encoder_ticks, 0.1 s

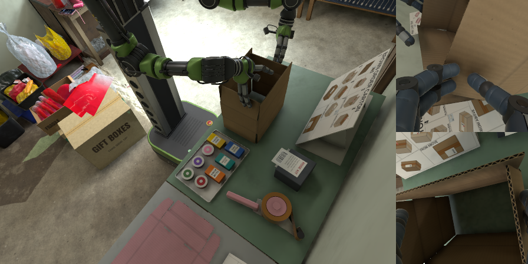R joints -7 6 98 55 -67 99, 602 -44 285, 41 29 -87, -17 -91 -38, 126, tips 0 -75 145, 12 74 146, -12 79 144. L joints 11 17 79 24 -101 -77, 594 147 259, 22 -86 -45, -28 39 -88, 11, tips 0 15 146, 12 -11 145, -12 -14 147. Torso joints 790. Base. Camera 860 -634 1007, -41 37 -84, 82 55 -16
1972,2119,3166,2668,1286,3176,126,0,-75,145,12,74,146,-12,79,144,2169,2243,2946,2322,904,1174,11,0,15,146,12,-11,145,-12,-14,147,790,0,0,2048

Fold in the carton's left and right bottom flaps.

1912,2138,3140,2572,1309,3220,121,0,-75,145,12,74,147,-12,73,147,2138,2235,2928,2323,940,1192,12,0,15,146,12,-15,147,-12,-14,147,790,0,0,2048
